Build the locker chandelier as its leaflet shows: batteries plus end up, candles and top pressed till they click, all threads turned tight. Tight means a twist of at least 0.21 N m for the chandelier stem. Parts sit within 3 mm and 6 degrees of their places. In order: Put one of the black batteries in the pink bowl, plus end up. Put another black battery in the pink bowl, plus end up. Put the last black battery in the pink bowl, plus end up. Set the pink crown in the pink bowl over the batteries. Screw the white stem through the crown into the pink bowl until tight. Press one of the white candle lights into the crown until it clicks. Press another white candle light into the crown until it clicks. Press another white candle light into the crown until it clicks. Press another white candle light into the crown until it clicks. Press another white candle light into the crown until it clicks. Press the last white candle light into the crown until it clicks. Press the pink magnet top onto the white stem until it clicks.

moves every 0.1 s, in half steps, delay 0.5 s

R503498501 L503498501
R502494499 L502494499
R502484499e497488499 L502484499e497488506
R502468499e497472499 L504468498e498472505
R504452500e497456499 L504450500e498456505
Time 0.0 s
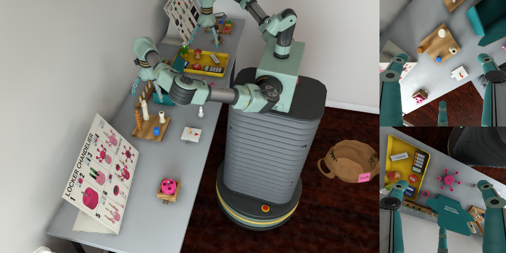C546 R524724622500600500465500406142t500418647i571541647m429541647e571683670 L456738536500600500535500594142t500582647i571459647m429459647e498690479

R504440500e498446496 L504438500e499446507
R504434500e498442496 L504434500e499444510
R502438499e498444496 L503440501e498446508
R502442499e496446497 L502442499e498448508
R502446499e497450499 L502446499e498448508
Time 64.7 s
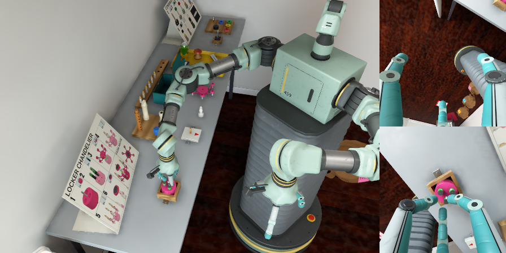C546 R480775444499600499473500596035t500473646i522513647m479512647e498695510 L563704364500600500436500577142t500582647i571459647m429459647e632656372

R527468629502496499500
R527468629500496500500
R527470629500494500500
R527472629
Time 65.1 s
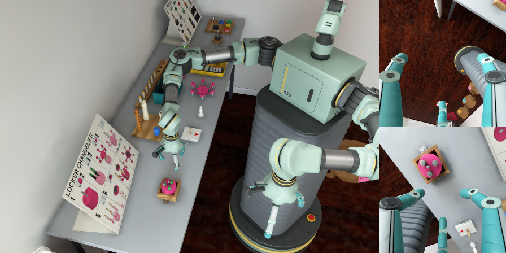C546 R484769466499600499470500596083t500450647i543525647m457525647e494689533 L562704364500600500436500577142t500582647i571459647m429459647e632656372

R527472629501496497500
R527474629501496497500
R529476628502494499500
R529482628
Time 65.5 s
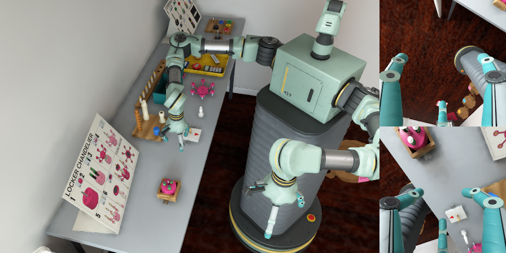C546 R489764488499600499468500595085t500449646i544525647m456525647e496685557 L562704364500600500436500577142t500582647i571459647m429459647e632656372

R530488630502496499500
R530498630502496499500
R531508629502494499500
R533516628
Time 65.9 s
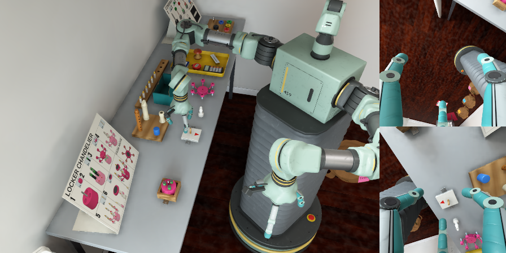C546 R493760508499600499465501594085t500449646i544525647m456525647e501684574 L562704364500600500436500577142t500582647i571459647m429459647e632656372

R533522628502496499500
R534526625500496500500
R534528625500494500500e613522573
R533528623e615520565
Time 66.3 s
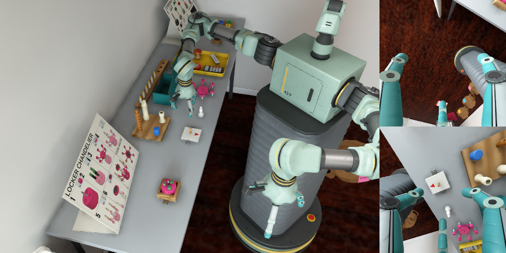C546 R498759533499600499462501593085t500449646i544525647m456525647e519688601 L562704364500600500436500577142t500582647i571459647m429459647e632656372

R534530625503496501500e615516556
R533534623503496501500e609508545
R533536623503494501500e605498538
R533536623e598498529
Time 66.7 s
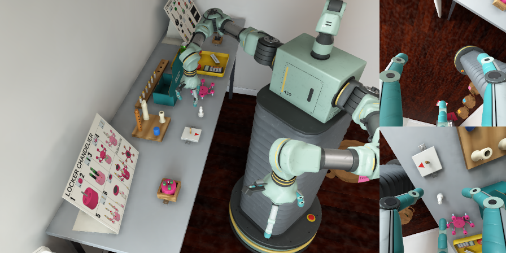C546 R503763553500600499460501592085t500449646i544525647m456525647e533692613 L562704364500600500436500577142t500582647i571459647m429459647e632656372

R533536623500496500500e588500520
R532538617500496500500e579498516
R531538611500496500500e565498510
R527534595e549504505
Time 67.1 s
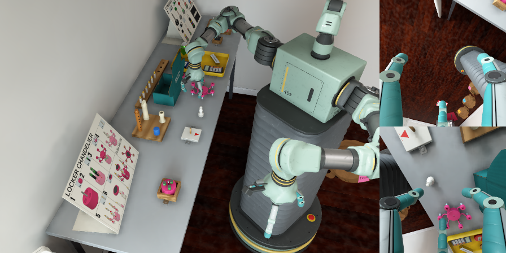C546 R509770577499600499457500590085t500449646i544525647m456525647e559695625 L562704364500600500436500577142t500582647i571459647m429459647e632656372

R522530579500498500500
R516526555
R510522535
R508514519
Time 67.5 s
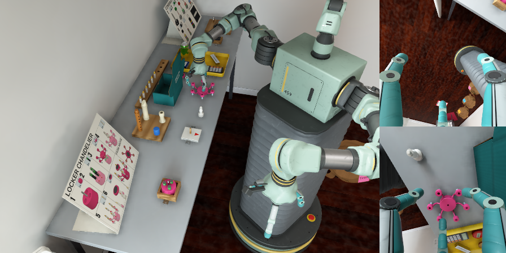C546 R515777598500600499455501589085t500449646i544525647m456525647e574694629 L562704364500600500436500577142t500582647i571459647m429459647e632656372

hold
hold
hold
hold
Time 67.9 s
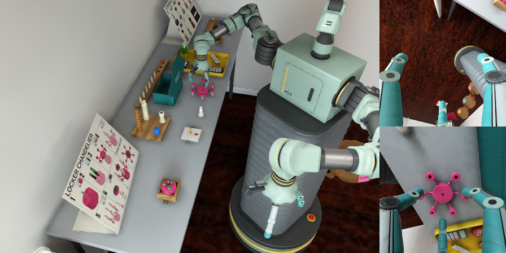C546 R517782609500600499454501589085t500449646i544525647m456525647e579695629 L562704364500600500436500577142t500582647i571459647m429459647e632656372

hold
R501496497
R503496496
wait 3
R504508500
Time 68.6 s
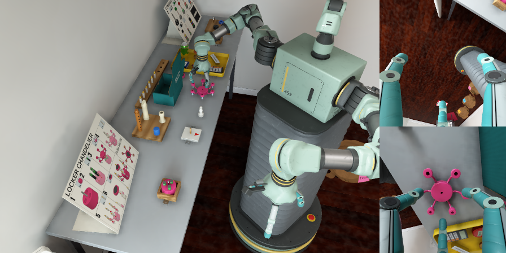C546 R518783610500600499454501589085t500449646i544525647m456525647e580696629 L562704364500600500436500577142t500582647i571459647m429459647e632656372

R507520501503500501500
R507538501e494526497
R505550502e493536495
R505560502500502500500
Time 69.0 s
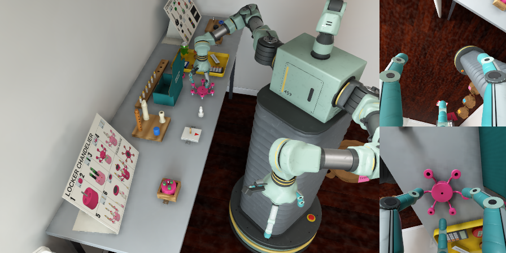C546 R518783610500600499454501589085t500449646i544525647m456525647e580696629 L562704364500600500436500577142t500582647i571459647m429459647e632656372

R505558502
R503548501
R502534499
R502518499
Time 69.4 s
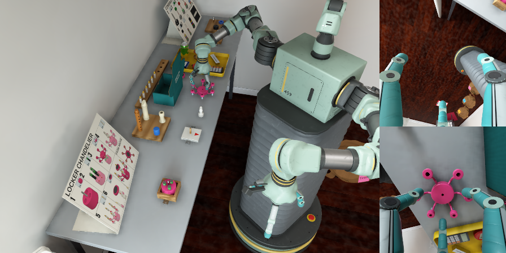C546 R519788610500600500454500589085t500449646i544525647m456525647e579697629 L562704364500600500436500577142t500582647i571459647m429459647e632656372

hold
hold
hold
Rt500504500i496498500m504498500
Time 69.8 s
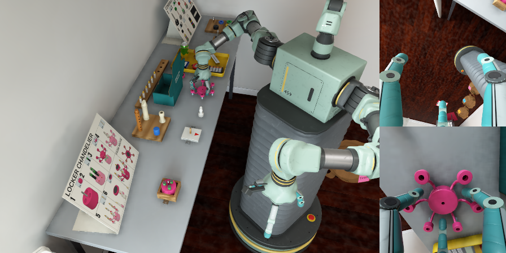C546 R519799610500600500454500589085t500449646i544525647m456525647e577704628 L562704364500600500436500577142t500582647i571459647m429459647e632656372

Rt500505500
Rt500505500i496498500m504498500
Rt500505500i496497500m504497500
Rt500505500i496497500m504497500
Rt500505500i496497500m504498500
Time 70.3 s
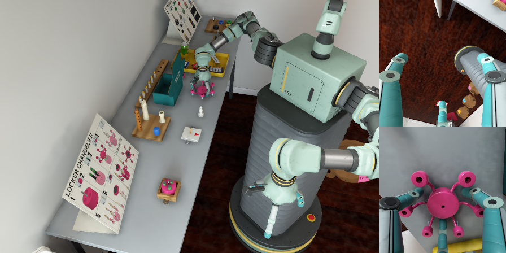C546 R519800610500600500454500589084t500450647i543525647m456525647e577705628 L562704364500600500436500577142t500582647i571459647m429459647e632656372

Rt500505500i495498500m504498500
Rt500505500i495498500m504498500
Rt500505500i495498500m504498500
Rt500505500i495497500m504498500
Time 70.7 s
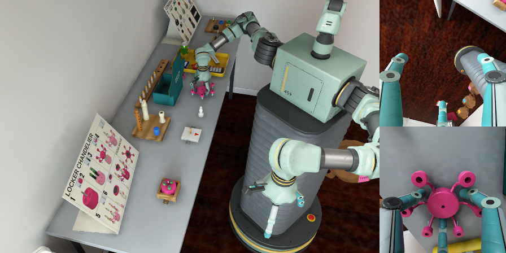C546 R519800610500600500454500589073t500456647i539522647m461522647e577705628 L562704364500600500436500577142t500582647i571459647m429459647e632656372

Rt500501500i499499500m501500500
Rt500504499i494496498m506497499
Rt500509498i489493497m511493497
Rt500512497i485491495m515491496
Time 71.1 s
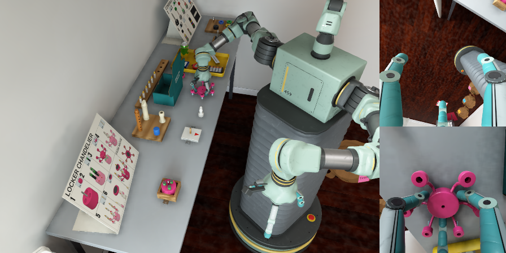C546 R519800610500600500454500589060t500463647i533520647m466520647e577705628 L562704364500600500436500577142t500582647i571459647m429459647e632656372

hold
Rm514492496
R502494499
R502484499
R502472499
R502450499e510474506
R501432497e510468506
R498412480500502500500e508458507
R496404459e496456505
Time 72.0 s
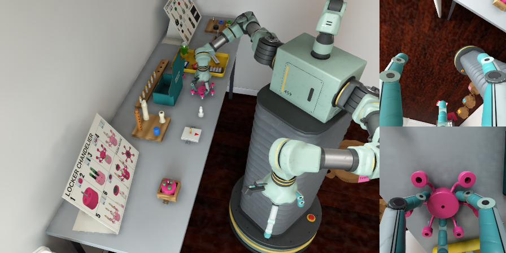C546 R519800610500600500454500589058t500464647i532519646m467519647e577704628 L562704364500600500436500577142t500582647i571459647m429459647e632656372

R489410426500504500500e476462502
R483422402500504500500e452478496
R475436384500504500500e433488493
R474446377500504500500e418498488
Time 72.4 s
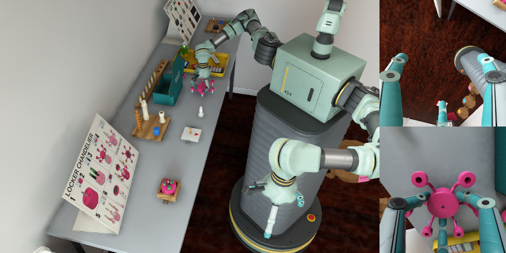C546 R519793610500600500454500589058t500464647i532519646m467519647e579701628 L562704364500600500436500577142t500582647i571459647m429459647e632656372

R475452375500504500500e405502481
R474458373500504500500e391504471
R473464371500504500500e382504464
R475468370500504500500
